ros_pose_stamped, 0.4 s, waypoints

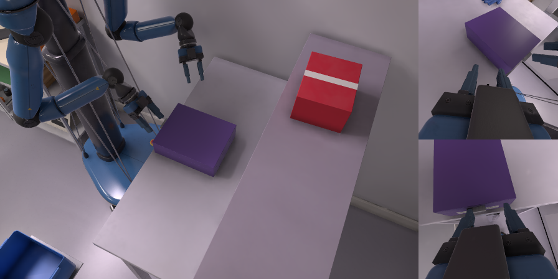R 345 -106 92, 70 -7 -72, -2 -100 8, 68. L 407 122 140, 51 -61 -61, -76 -64 0, 44. Base. Camera 883 -717 1195, -24 48 -84, 90 44 -1
right_pose: {position: {x: 0.3454, y: -0.1063, z: 0.0919}, orientation: {x: 0.926, y: 0.006, z: 0.375, w: 0.040}}
right_gripper: {position: 0.0679}
left_pose: {position: {x: 0.4069, y: 0.1223, z: 0.1400}, orientation: {x: 0.814, y: -0.378, z: 0.399, w: 0.186}}
left_gripper: {position: 0.0437}
base: {forward: 0.0000, left: 0.0000, turn_left: 0.000}

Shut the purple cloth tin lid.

right_pose: {position: {x: 0.3659, y: -0.1767, z: 0.1381}, orientation: {x: 0.909, y: 0.003, z: 0.395, w: 0.130}}
left_pose: {position: {x: 0.4069, y: 0.1223, z: 0.1399}, orientation: {x: 0.815, y: -0.378, z: 0.399, w: 0.186}}
base: {forward: 0.0002, left: 0.0000, turn_left: 0.000}
